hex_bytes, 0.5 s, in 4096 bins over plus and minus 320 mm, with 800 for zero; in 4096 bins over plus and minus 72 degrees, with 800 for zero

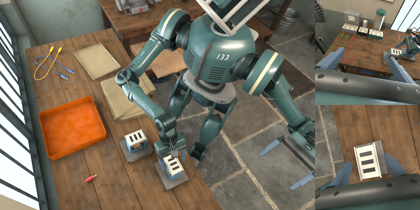R 101 838 309, 21 91 -36, -90 3 -43, 80. L 401 637 218, -75 48 -44, -48 5 87, 110. Base. Camera 964, 4 82 58, 100 -4 0

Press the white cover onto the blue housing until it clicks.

7F57745A5800800800454800800800800800800000800800800
